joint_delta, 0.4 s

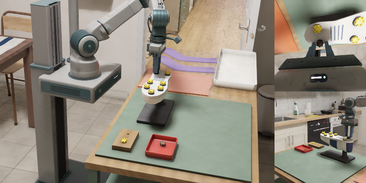R joints -50 57 -99 116 56 83 111, 457 -93 1066, 0 -1 -100, 5 -100 1, 30. Torso joints 547. Base. Camera 940 -1707 1712, -30 86 -41, 94 35 4

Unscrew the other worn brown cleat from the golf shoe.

R524595443502564591954500 B500500500
